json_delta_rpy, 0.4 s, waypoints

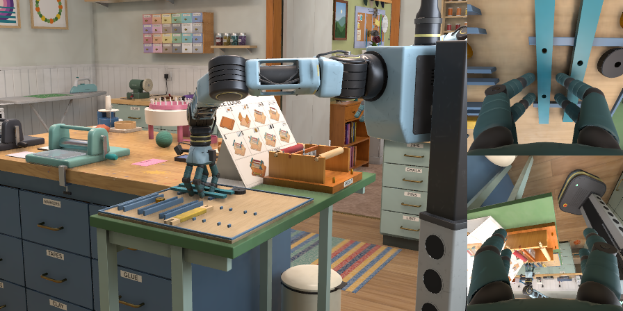R 521 -260 189, -14 46 -88, -95 -30 0, 112, tips 19 -66 131, 19 66 131, -19 66 131, -19 -66 131. L 459 436 26, 0 0 -100, 49 -87 0, 30, tips 19 23 131, 19 -23 131, -19 -23 131, -19 24 131. Base. Camera -1029 1111 435, 87 -46 -18, -46 -89 0

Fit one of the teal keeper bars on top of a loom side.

{"right": {"position": {"x": -0.2, "y": -0.1, "z": 0.1}, "thumb": {"thumb_x": 0.0, "thumb_y": 0.1, "thumb_z": 0.0}, "index": {"index_x": 0.0, "index_y": -0.1, "index_z": 0.0}, "ring": {"ring_x": 0.0, "ring_y": 0.1, "ring_z": 0.0}}, "left": {"position": {"x": -0.1, "y": -0.2, "z": -2.1}, "rotation": {"roll": 0.0, "pitch": -0.1, "yaw": 0.0}, "grip": 0.17, "thumb": {"thumb_x": 0.0, "thumb_y": -6.0, "thumb_z": 0.0}, "index": {"index_x": 0.0, "index_y": 6.1, "index_z": 0.0}, "middle": {"middle_x": 0.0, "middle_y": 7.4, "middle_z": 0.0}, "ring": {"ring_x": 0.0, "ring_y": -5.7, "ring_z": 0.0}}, "base": {"forward": -0.1, "left": 0.0, "turn_left": 0.0}}
